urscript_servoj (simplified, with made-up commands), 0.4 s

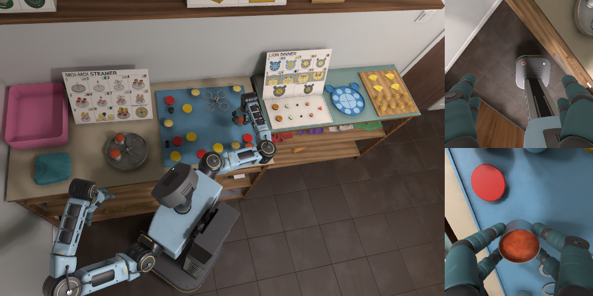R joints 100 133 -98 93 83 -89 -73, 122 -672 84, 0 -1 -100, 84 55 0, 33, tips 19 -24 130, 19 25 131, -19 26 131, -19 -25 131. L joints 144 53 -104 119 -48 101 -24, 327 178 348, 0 0 -100, 0 -100 0, 112, tips 19 66 131, 19 -66 131, -19 -66 131, -19 66 131. Torso joints 658. Base. Camera -116 271 1607, 13 -43 -89, -83 -54 14
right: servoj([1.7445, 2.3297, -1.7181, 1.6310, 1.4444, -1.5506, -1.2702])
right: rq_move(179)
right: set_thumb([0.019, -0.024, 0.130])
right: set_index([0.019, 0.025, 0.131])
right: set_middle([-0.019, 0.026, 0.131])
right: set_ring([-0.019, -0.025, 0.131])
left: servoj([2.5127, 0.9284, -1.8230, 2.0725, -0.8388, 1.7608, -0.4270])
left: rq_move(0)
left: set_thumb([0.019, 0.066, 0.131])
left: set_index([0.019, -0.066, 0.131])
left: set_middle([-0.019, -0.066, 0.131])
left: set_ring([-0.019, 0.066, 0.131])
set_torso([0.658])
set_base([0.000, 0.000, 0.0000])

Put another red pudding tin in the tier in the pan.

right: servoj([1.7553, 2.2906, -1.6982, 2.0026, 1.4617, -1.6299, -0.8660])
right: rq_move(213)
right: set_thumb([0.018, -0.010, 0.125])
right: set_index([0.019, 0.002, 0.123])
right: set_middle([-0.019, 0.003, 0.122])
right: set_ring([-0.019, -0.002, 0.123])
left: servoj([2.5125, 0.9281, -1.8230, 2.0732, -0.8388, 1.7596, -0.4264])
